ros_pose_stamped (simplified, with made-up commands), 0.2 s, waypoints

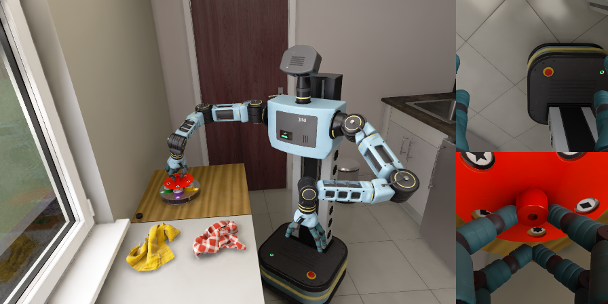R 447 -465 821, -12 -39 -91, 96 -29 0, 18, tips 18 -16 130, 19 17 131, -19 6 126, -19 -6 127. L 390 197 718, 0 0 -100, 0 -100 0, 112, tips 19 66 131, 19 -66 131, -19 -66 131, -19 66 131. Base. Camera 1186 568 1493, -67 -61 -42, -65 76 -8
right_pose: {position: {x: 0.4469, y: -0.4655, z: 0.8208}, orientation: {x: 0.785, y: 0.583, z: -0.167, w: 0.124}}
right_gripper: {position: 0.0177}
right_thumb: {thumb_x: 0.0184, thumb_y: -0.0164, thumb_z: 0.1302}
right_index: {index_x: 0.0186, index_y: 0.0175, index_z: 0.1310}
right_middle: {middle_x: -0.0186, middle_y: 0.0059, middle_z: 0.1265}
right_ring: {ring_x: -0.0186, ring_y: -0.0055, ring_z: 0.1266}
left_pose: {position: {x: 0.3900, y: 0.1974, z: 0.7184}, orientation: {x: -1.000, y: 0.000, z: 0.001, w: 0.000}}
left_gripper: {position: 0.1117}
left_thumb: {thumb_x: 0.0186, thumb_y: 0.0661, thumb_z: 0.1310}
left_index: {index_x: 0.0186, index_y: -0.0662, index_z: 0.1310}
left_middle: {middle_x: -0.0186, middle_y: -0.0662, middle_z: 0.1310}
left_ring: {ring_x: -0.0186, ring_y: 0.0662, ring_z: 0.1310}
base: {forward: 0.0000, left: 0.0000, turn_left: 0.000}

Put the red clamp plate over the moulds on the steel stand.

right_pose: {position: {x: 0.4472, y: -0.4650, z: 0.8096}, orientation: {x: 0.790, y: 0.576, z: -0.167, w: 0.123}}
right_gripper: {position: 0.0033}
right_thumb: {thumb_x: 0.0185, thumb_y: -0.0021, thumb_z: 0.1254}
right_index: {index_x: 0.0186, index_y: -0.0056, index_z: 0.1215}
right_middle: {middle_x: -0.0186, middle_y: -0.0039, middle_z: 0.1216}
right_ring: {ring_x: -0.0186, ring_y: 0.0039, ring_z: 0.1217}
left_pose: {position: {x: 0.3900, y: 0.1970, z: 0.7185}, orientation: {x: -1.000, y: 0.000, z: 0.001, w: 0.000}}
base: {forward: -0.0001, left: 0.0004, turn_left: 0.000}
